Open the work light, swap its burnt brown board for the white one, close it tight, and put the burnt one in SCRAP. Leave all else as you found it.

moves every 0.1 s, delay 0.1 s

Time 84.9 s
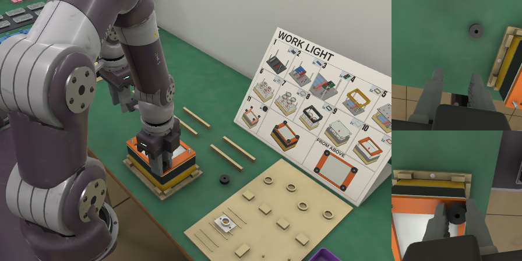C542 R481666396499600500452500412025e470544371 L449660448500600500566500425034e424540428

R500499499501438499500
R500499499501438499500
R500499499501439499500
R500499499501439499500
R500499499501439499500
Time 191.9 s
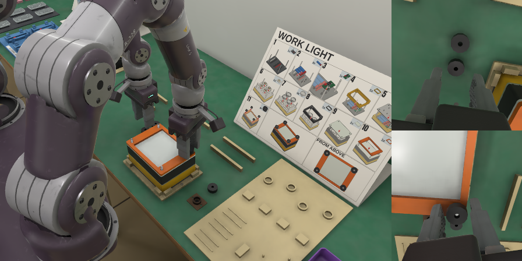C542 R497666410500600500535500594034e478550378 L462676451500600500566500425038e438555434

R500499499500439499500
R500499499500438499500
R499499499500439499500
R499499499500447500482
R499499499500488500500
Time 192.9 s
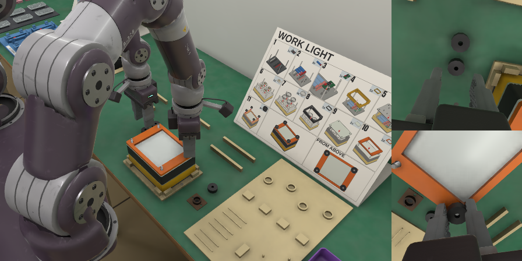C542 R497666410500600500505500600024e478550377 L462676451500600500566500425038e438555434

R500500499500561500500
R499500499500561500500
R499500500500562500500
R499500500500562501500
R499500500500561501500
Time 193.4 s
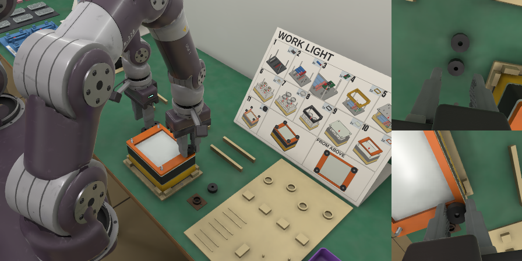C542 R497666410500600500592500539024e478550378 L462676451500600500566500425038e438555434

R499500500501561501500
R499500500501562501500
R499500500500562501500
R499500500500561501500
R499500500501561501500
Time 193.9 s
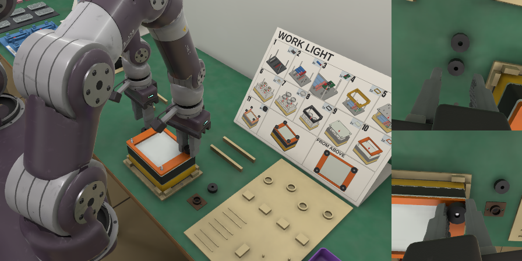C542 R497666410501600499575499434023e478550378 L462676451500600500566500425038e438555434

R500500500501562501500
R500500500501562501500
R500500500501561501500
R500500499501561501500
R500500499501561500500
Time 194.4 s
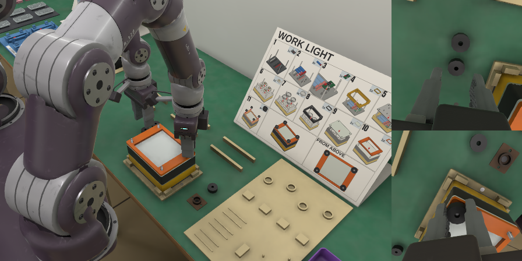C542 R497666410500600499473499404023e478550378 L462676451500600500566500425038e438555434

R499500499501562500500
R499500499501562500500
R499500499501562500500
R499500499501561500500
R499500499501553500511
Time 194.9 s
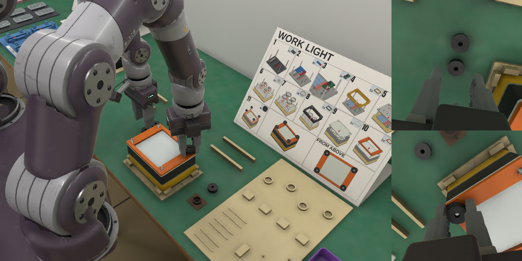C542 R497666410500600500400500494023e478550378 L462676451500600500566500425038e438555434

R499499499501512500500
R499499499500467500500
R499499499500443499500
R499499500500438499500
R500499500500438500500
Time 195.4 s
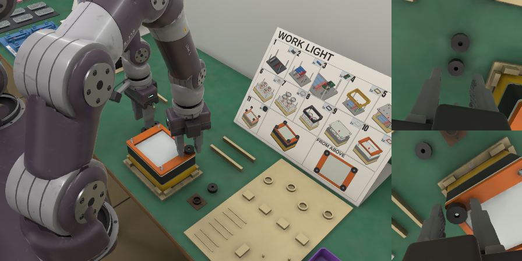C542 R497666410500600500414500449034e478550378 L462676451500600500566500425038e438555434

R500500499500438500500
R500500499500438500500
R499499499500439499500
R499499499500439499500
R499499499500439500500
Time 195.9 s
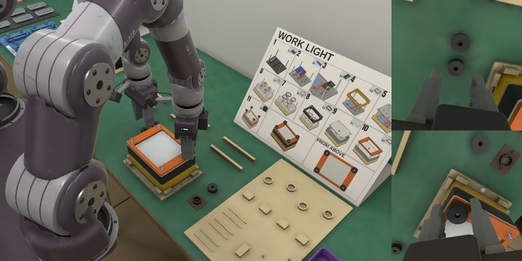C542 R497666410501600500497500400034e478550378 L462676451500600500566500425038e438555434

R500499499500439500500
R500499500500439500500
R500500499500438499500
R499500499500438499500
R499499499500439499500
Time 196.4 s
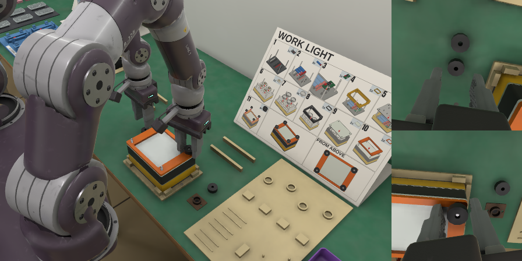C542 R497666410500600500589500455034e478550377 L462676451500600500566500425038e438555434

R499499499500439500500
R500499499500438500500
R500499500500438499500
R500499500500439499500
R499499499500439499500
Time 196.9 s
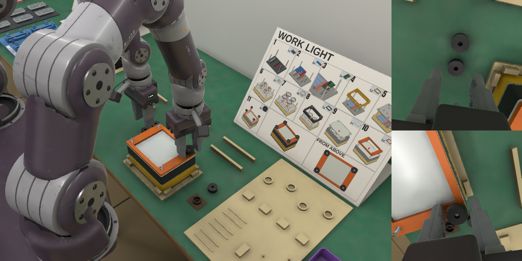C542 R497666411500600500579500561034e478550377 L462676451500600500566500425038e438555434

R499499499500439499500
R500499499500438499500
R500499499500439499500
R500500499500439500500
R499500500500439500500
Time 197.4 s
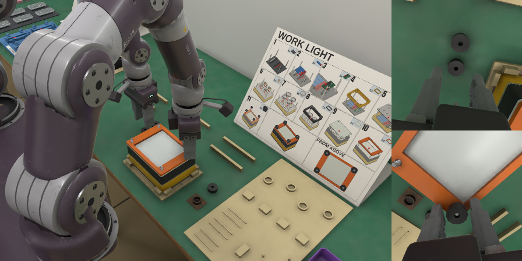C542 R497666410500600500480500598034e478550377 L462676451500600500566500425038e438555434

R499499500501443500500
R499499499501463500500
R500499499
R500499499500498499500
hold
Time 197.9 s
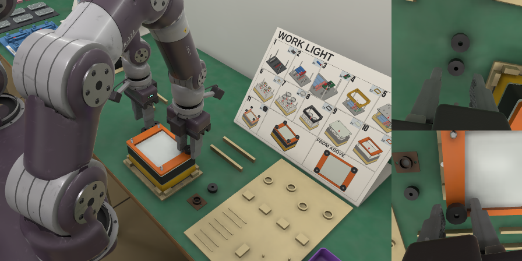C542 R497666410500600500424500565034e478550377 L462676451500600500566500425038e438555434

hold
R499499499500525501482
R500499499500550501500
R500499499500561500500
R499500500500561500500
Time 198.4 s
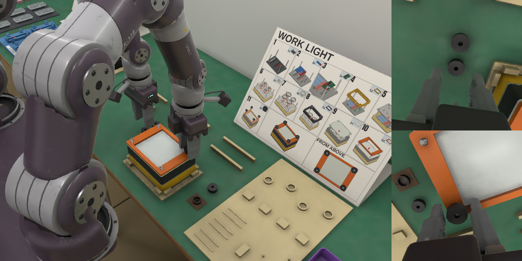C542 R497666410500600500461500592034e478550377 L462676451500600500566500425038e438555434

R499500500500561500500
R499499499500561501500
R500499499500562501500
R500499499500562500500
R499499499500561500500
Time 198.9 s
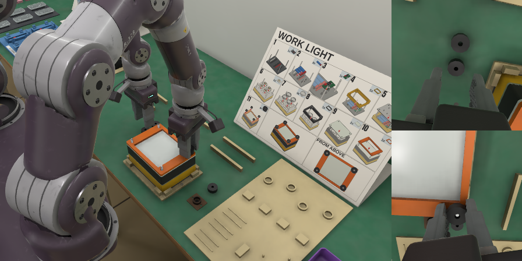C542 R497666410500600500574500567025e478550378 L462676451500600500566500425038e438555434

R499499499500561501500
R499499499500562501500
R499499499500562501500
R499499499501561501500
R499499499501561501500
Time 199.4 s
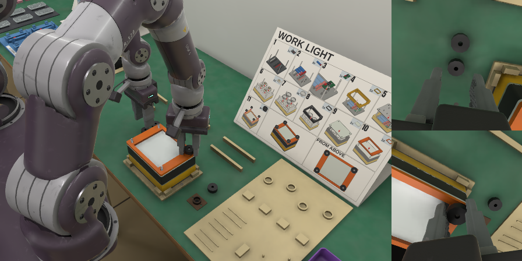C542 R497666410501600500593499463025e478550378 L462676451500600500566500425038e438555434

R499499499501562501500
R499499499501562501500
R499499499501561501500
R499499500501561501500
R499499500501561501500
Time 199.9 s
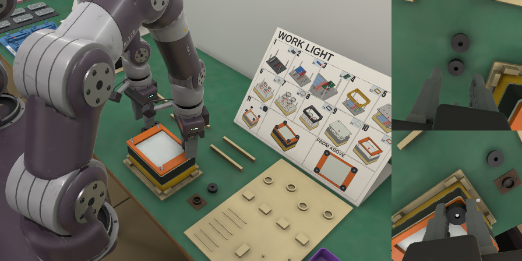C542 R497666410501600499507499400025e478550378 L462676451500600500566500425038e438555434

R499499500501562501500
R499499500501562501500
R499499500501561500500
R499499500501561500500
R499499500500562500500
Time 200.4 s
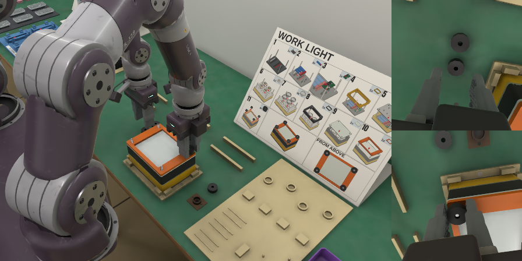C542 R497666410500600500419500441025e478550378 L462676451500600500566500425038e438555434

R499499500500562500500
R499499500501557500500
R499499500501536500500
R499499500501514500500
hold
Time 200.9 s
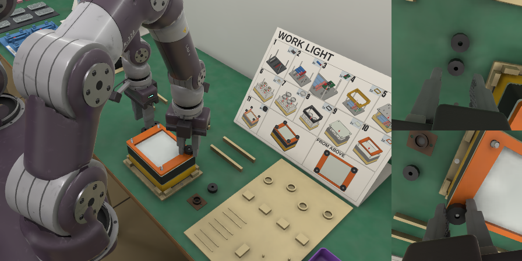C542 R497667410500600500403501525025e478550378 L462676451500600500566500425038e438555434

R499499500500501500500
hold
hold
R499499500500476500510
R499499500500451500500
R499499499500440500500
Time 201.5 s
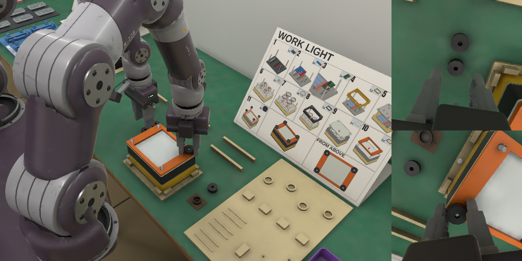C542 R497666411500600500400500492035e478550378 L462676451500600500566500425038e438555434

R500499499500439500500
R500499499500440500500
R500499499500440500500
R499499499500439499500
R499499499500439499500
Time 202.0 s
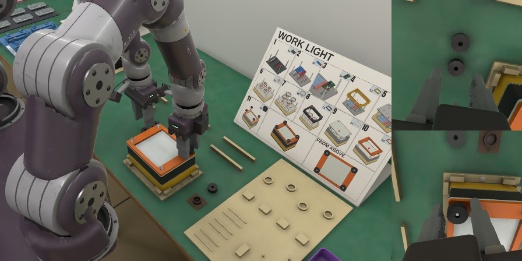C542 R497666411500600500463500407035e478550378 L462676451500600500566500425038e438555434

R499500499500440500500
R500500499500440500500
R500499499500439500500
R500499499500439499500
R499499499500440499500
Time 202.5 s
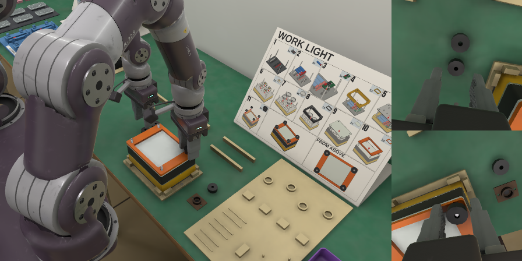C542 R497666410500600500566500425035e478550377 L462676451500600500566500425038e438555434

R499499499500444499500
R499499500500464500500
R500499500500486500500
R500499499
hold
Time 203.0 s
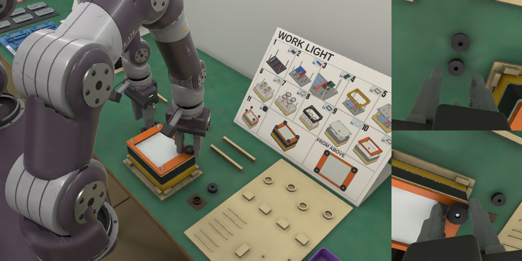C542 R497666411500600500596500470035e478550377 L462676451500600500566500425038e438555434

hold
hold
R499499499500525500482
R499499499500549500500
R499499500500560501500
R499499500500558501500
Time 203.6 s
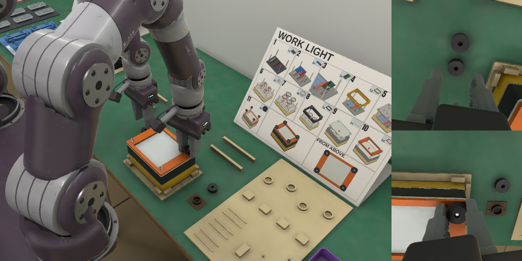C542 R497666410500600500573500432025e478550377 L462676451500600500566500425038e438555434

R499500500500545500500
R499500500500530500500
R499499499501523500500
R499499500500497500500
hold
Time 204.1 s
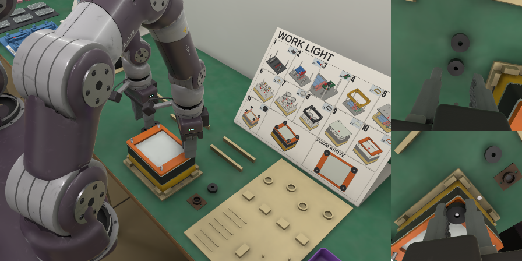C542 R497666410500600499524499403024e478550378 L462676451500600500566500425038e438555434

R500499499500494500490
hold
hold
R499498499500499500511 L499506499
R499496499500498500500 L499513499
R500488499500494500500 L499518499
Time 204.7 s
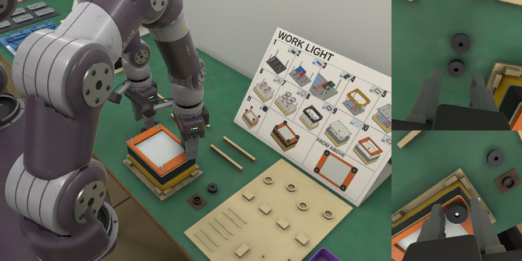C542 R497666410500600499529499404034e478550378 L462678451500600500566500425038e439556434

R502480497500489500504 L499518500
R513480486500486500500 L499515500
R524486475500485500500 L500511499
R530499469500485500500 L500506499
R529513469500485500500 L500502499501500500478
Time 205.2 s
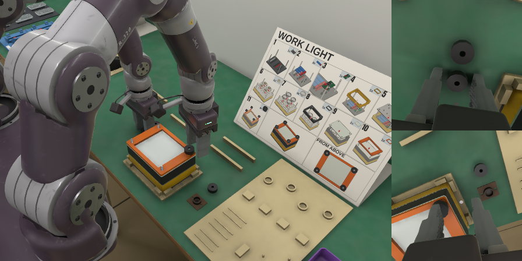C542 R504658404500600500549500413038e479545371 L462686451500600499566500425038e442563437

R520528479500486500500
R510535489500487499500 L499499499500500500500
R503524496500491499500 L499499500
R500509498
hold
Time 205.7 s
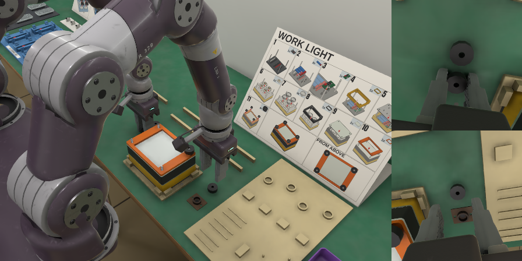C542 R511671396499600500567501426038e489552371 L462687451500600500566500425025e442563436

hold
R499509499 L500487499
R499517500 L500473500
R499514499 L499459500
L498450498
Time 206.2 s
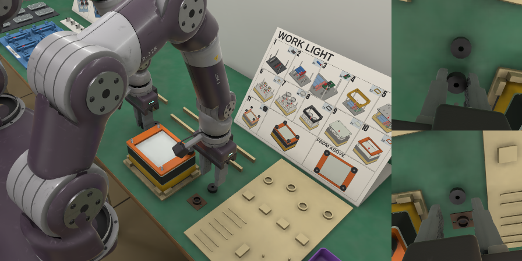C542 R511676396499600500567500426038e490556373 L462677451501600500566500425025e438556434

L498448491
L497453482
R500499500 L496468469
L495484458
L495495453
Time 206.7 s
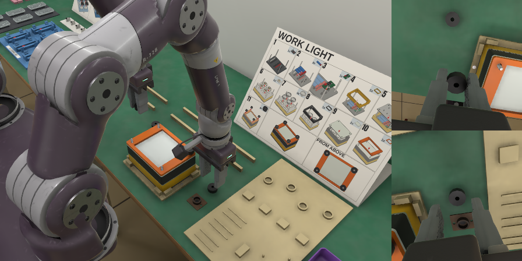C542 R511676396500600500567500426038e490556373 L461658442500600501566500425025e429542424

L495499453
L495499460
L495499470
L496500483
L498500493
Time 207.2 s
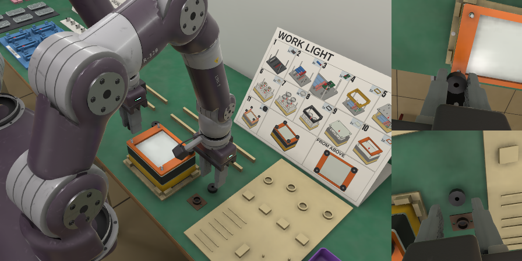C542 R511676396500600500567500426038e490556373 L459657422500600501566501425025e428538412

hold
hold
L498508497
L497516495
L497517495
